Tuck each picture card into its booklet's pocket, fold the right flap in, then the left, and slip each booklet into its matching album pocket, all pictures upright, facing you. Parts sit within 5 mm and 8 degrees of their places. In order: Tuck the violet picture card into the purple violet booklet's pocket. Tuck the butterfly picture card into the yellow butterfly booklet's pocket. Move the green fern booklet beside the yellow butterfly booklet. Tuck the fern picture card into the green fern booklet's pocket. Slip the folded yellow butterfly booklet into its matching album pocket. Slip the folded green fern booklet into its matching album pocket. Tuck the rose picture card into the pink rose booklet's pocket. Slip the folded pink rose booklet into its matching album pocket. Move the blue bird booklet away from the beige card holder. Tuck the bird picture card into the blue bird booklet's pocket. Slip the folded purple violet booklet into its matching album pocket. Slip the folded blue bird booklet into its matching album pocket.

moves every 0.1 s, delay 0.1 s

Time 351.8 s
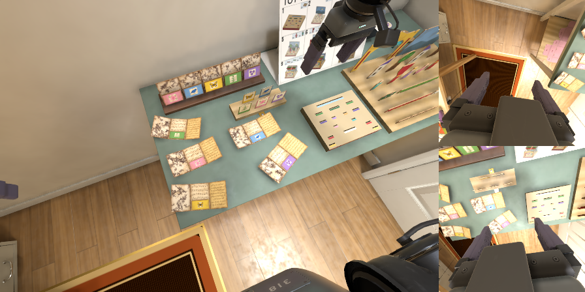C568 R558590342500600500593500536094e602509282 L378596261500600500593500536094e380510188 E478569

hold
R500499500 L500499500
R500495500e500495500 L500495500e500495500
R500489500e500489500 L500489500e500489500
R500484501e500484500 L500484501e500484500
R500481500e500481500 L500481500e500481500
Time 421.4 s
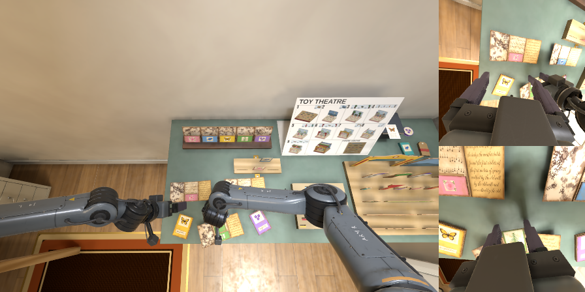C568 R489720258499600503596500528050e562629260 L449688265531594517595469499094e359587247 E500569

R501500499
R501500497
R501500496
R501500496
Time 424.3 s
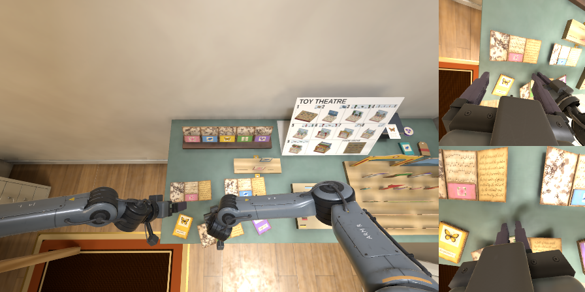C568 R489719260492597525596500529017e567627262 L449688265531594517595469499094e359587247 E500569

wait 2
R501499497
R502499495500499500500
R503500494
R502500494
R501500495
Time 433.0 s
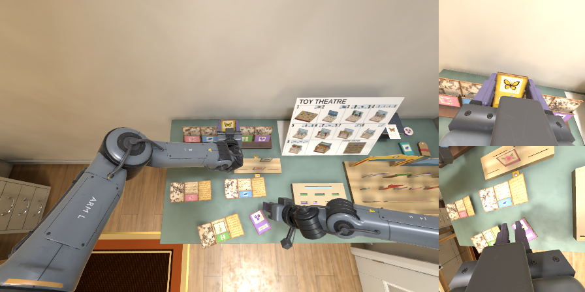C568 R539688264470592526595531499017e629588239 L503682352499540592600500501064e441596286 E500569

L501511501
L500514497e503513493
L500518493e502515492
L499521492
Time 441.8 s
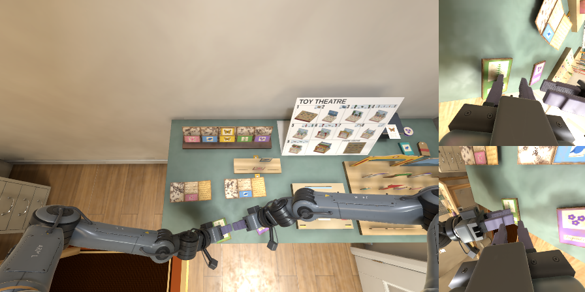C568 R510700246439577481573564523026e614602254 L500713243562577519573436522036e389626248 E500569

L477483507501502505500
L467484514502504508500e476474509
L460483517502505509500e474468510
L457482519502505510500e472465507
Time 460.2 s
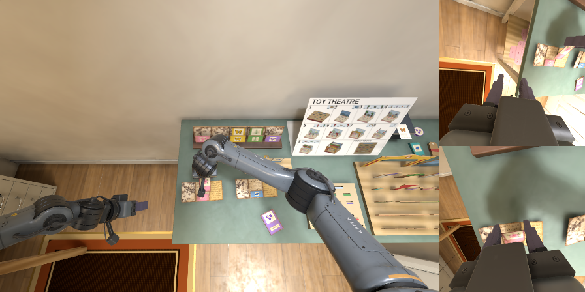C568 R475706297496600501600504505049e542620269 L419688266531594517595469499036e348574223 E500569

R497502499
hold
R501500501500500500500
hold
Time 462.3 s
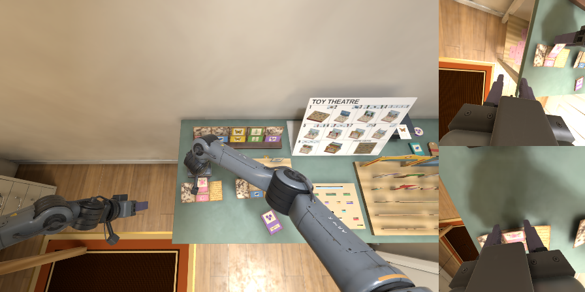C568 R473713298500600498600500505050e536620268 L419688266531594517595469499036e348574223 E500569

R500511503
R500511504
R500510503500500500510
R500507502500500500506
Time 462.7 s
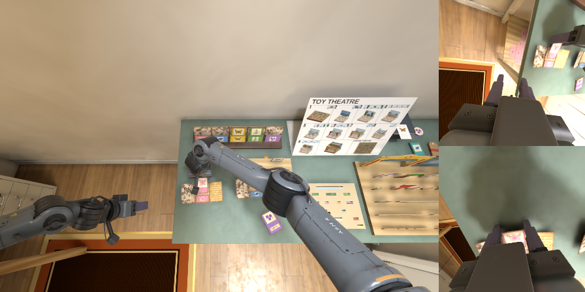C568 R473718299500600498600500505050e534620267 L419688266531594517595469499036e348574223 E500569

hold
hold
R500500500501500500500
hold
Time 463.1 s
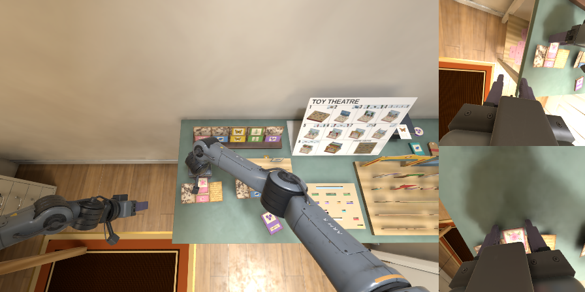C568 R473719299500600498600500505056e533620267 L419688266531594517595469499036e348574223 E500569

R500500501501500500500
R500499504508500501500
R500498506515500501500
R501498506517500501500e524506501
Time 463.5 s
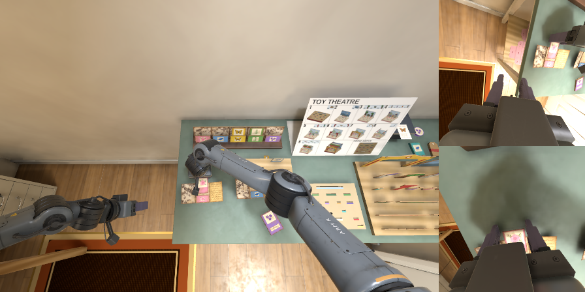C568 R473719301500600510600500505056e539622267 L419688266531594517595469499036e348574223 E500569

R499498507516500501460
R499500505511500501500
R500503501
hold
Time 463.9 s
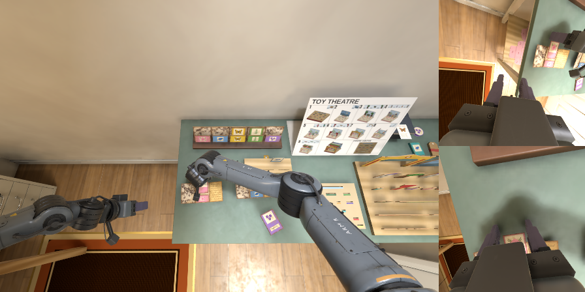C568 R473719302499597526600500505045e544623267 L419688266531594517595469499036e348574223 E500569

hold
hold
hold
hold
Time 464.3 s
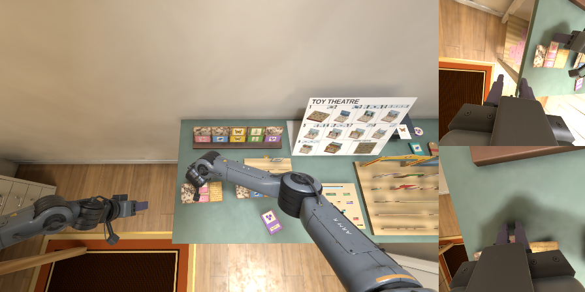C568 R473719303499597526600500505016e544623267 L419688266531594517595469499036e348574223 E500569

hold
R499500497
R499499494
R499499491
R500499491
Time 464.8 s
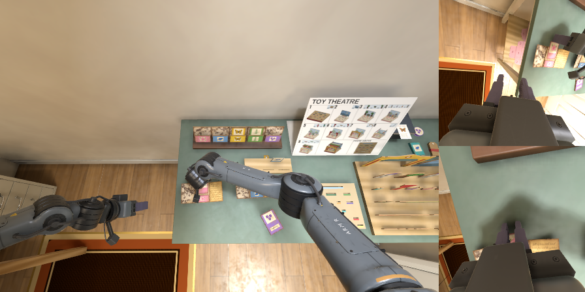C568 R473718301498597526600500505016e545624266 L419688266531594517595469499036e348574223 E500569

R501500490
R501500491
hold
hold
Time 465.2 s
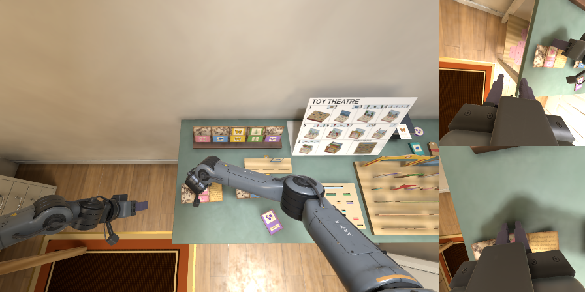C568 R473718297498597526600500505016e546625265 L419688266531594517595469499036e348574223 E500569

R500500500
hold
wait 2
R500500499
R500500497
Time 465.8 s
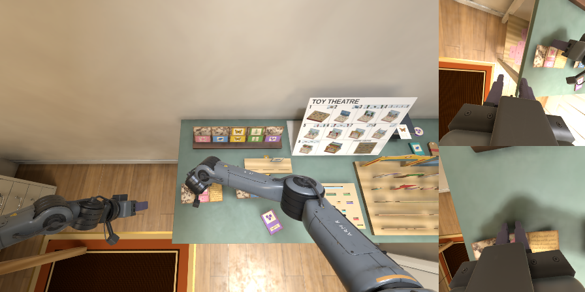C568 R473718297498597526600500505016e546625265 L419688266531594517595469499036e348574223 E500569

R500500494
R501500492
R501500491
R500500492
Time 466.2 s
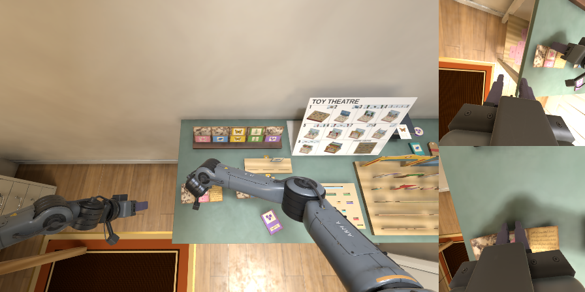C568 R473718294498597526600500505016e547626264 L419688266531594517595469499036e348574223 E500569

R500500495
hold
hold
hold
R504492499499499503500e512497504 L510506504499500497500
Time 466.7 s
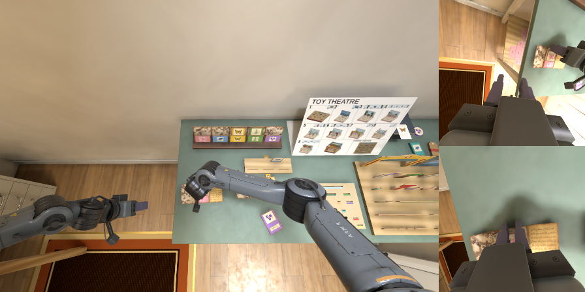C568 R473718292498597526600500505016e548627264 L419688266531594517595469499036e348574223 E500569

R508483498497499507510e526496506 L520512509497500493500
R516484497495498511500 L530517514496501489500
R519490493494498515500 L534520516496501488500
R522493491493498516500 L536522515496501487500
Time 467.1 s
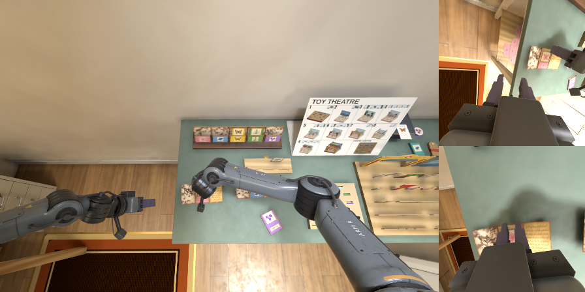C568 R478713291486597520599513507016e565625264 L428694270542590512591458500036e352581235 E500569

R522494491492498517500 L536521515495500487500
R521494491492497518500 L533519515495500488500
R522495490493497517500 L530517514496501489500
R523495491493498517500 L523514510497500491500e516516518
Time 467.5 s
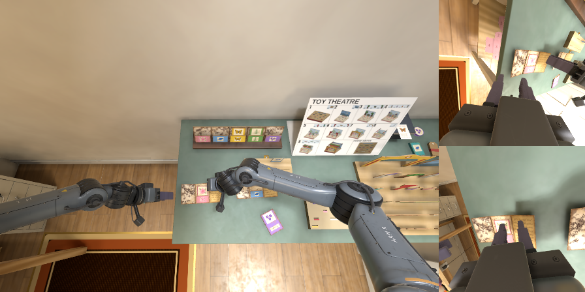C568 R487710286461592509592539507026e587623258 L444703277558581505581442503036e361592247 E500569

R522495491493498517500 L515509507499500494500
R520496491493498516500 L508505504
R517497492494498514500 L502502501500500499500
R510498496496499508500e512494495
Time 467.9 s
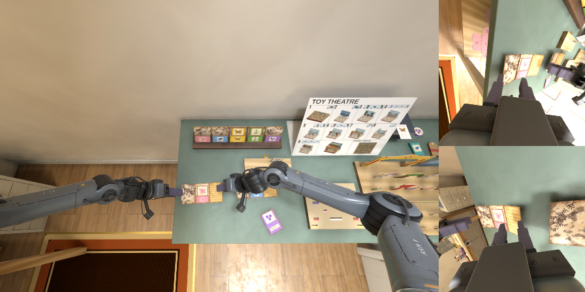C568 R497708282440580499580560505026e600621250 L450706279564576504576436504036e364595250 E500569

L499500500
R499500500500500501500
hold
hold
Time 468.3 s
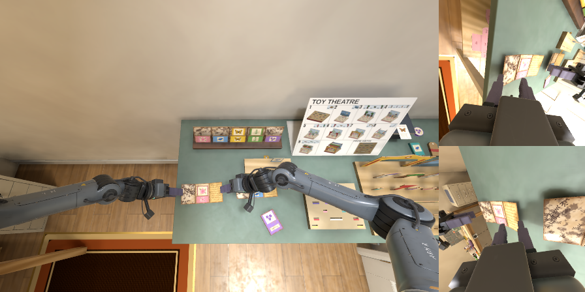C568 R498708282436576497576564504026e601620250 L450707279565576504576435504036e364595250 E500569

hold
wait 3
L501500501
hold
hold
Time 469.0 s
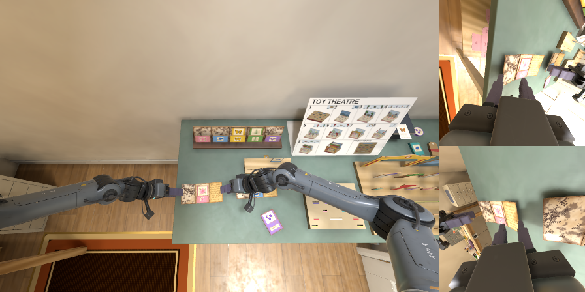C568 R498708282436576497576564504026e601620250 L450707279565576504576435504036e364595250 E500569

hold
R496509500 L504509500
R492518499 L508517500
R491518498 L509517499
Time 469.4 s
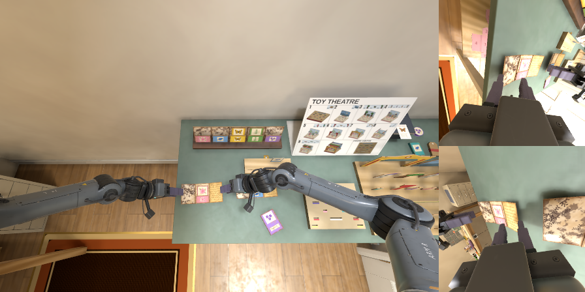C568 R497710282436576497576564504026e598622250 L451709279565576504576435504036e366598251 E500569

R492513499 L508513500
R491507500 L509508501
R490501500 L509504501
R489491500 L505502501
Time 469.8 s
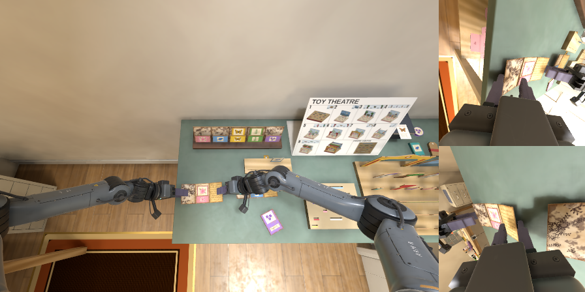C568 R494715281436576497576564504026e595624251 L454714279565576504576435504036e369601252 E500569

R488482500
R485479500 L500500500
R482482499
R478488498
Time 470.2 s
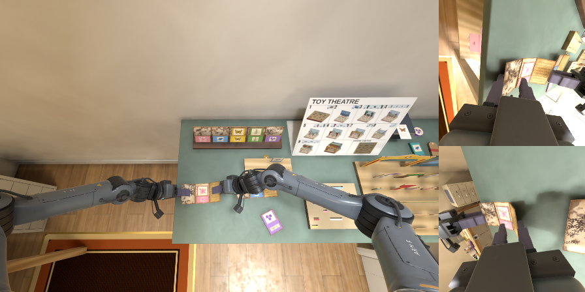C568 R488709281436577497576564504026e593624252 L456715280565576504576435504036e370602253 E500569

R475494498e484503509
R474501498
R476508499
R479514498
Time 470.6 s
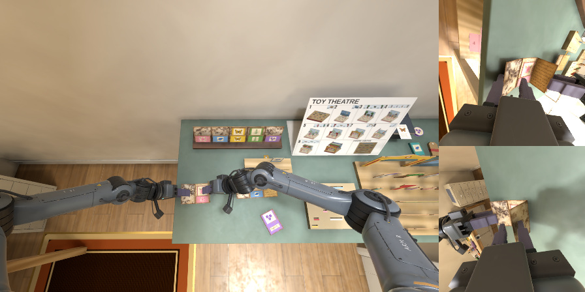C568 R478706281436577497576564504026e587625255 L456714280565576504576435504036e370602253 E500569

R482516499
R488515499
R494513499
R499508500
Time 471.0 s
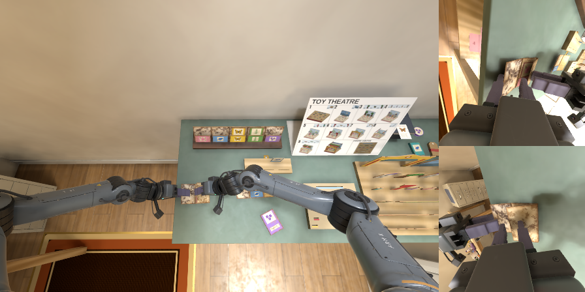C568 R470712280436576497576564504026e578629255 L456714280564576504576435504036e370602253 E500569

hold
hold
hold
R505493500
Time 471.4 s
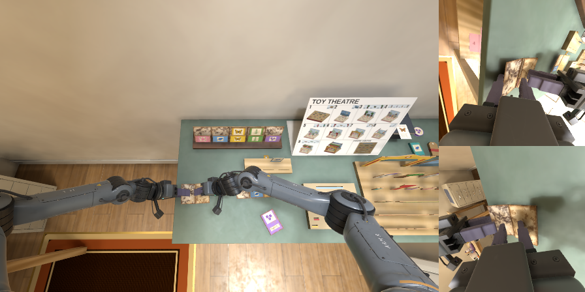C568 R470714280436576497576564504026e577630255 L456714280565576504576435504036e370602253 E500569

R511485501
R521482502
R529481502e530486500 L501498500
R534481502 L503491500
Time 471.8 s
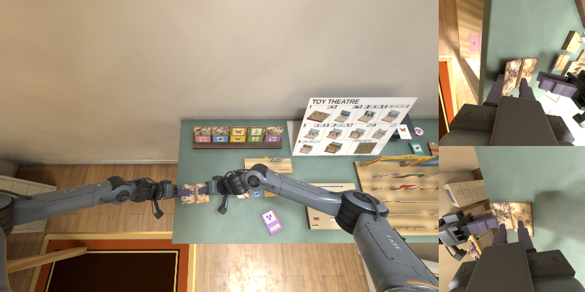C568 R478707281436577497576564504026e587626255 L456714279565576504576435504036e370602253 E500569

R533481502 L507483501
R525485501 L511480501
R517490501 L515481501e500492507
R508495501 L518485501e504495509
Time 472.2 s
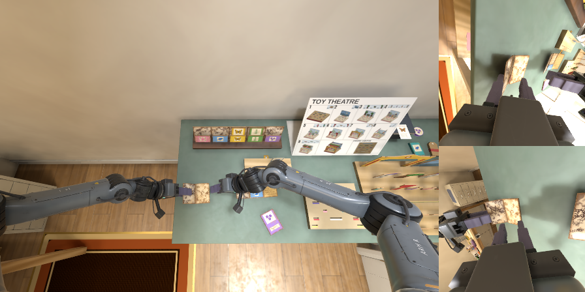C568 R490700281436577497576564504026e598621253 L460706280564576504576435504036e368598254 E500569

L521489501e507500509
L523495501499500500500e510506509
L524501501e513509510
L523507501
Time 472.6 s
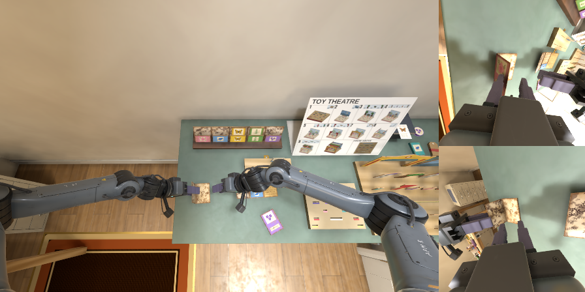C568 R490700281436576497576564504026e598620253 L469703280564576503576436504036e371599257 E500569

L521511501
L518515501
L515515501
L509514500
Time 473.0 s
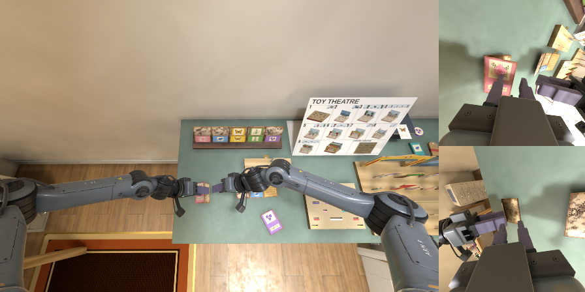C568 R490700281436577497576564504026e598620253 L478710281564576503576435504036e380606261 E500569

L504511501
L501506500
L501502500
hold
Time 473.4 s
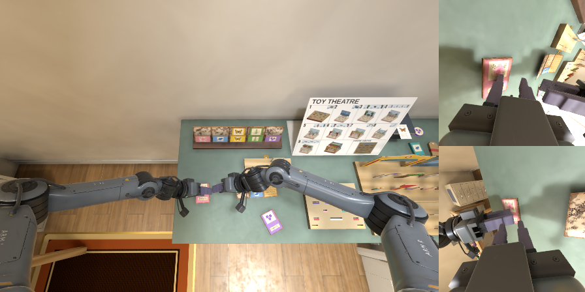C568 R490700281436577497576564504026e598620253 L480713281565576503576435504036e382608261 E500569

hold
R513497500501501497500 L496493501500500502500
R526494500502502494500 L492488501500500505540
R538491501504503492500 L494490503500500510540
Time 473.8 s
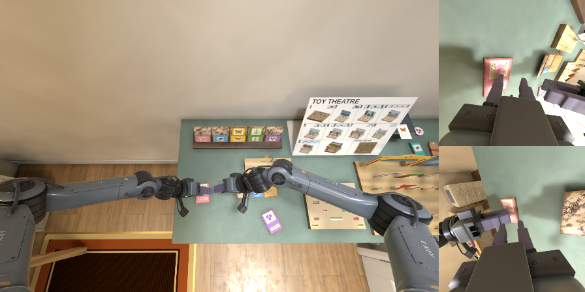C568 R496699281439579499579561504026e602618251 L478710281562579503579438504036e380606261 E500569

R543490500504504490500e528480491 L496495504499500515540e511489518
R547489500504504490500e528477491 L498498506498500517540
R546489501505504490500 L497498506499501517500
R546490500504503489500 L496499505499501517500
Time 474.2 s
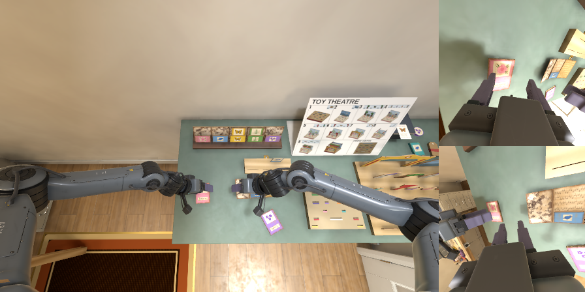C568 R515694281452587508588548503026e614609246 L476709283542591502591458505080e386602269 E500569

R545490499504503490500 L496499505499500518500
R542490501504504491500 L497499507499500518500
R537491500504503491500 L497499505499500517500
R527493501503502493500 L496499506499500517500e538496519
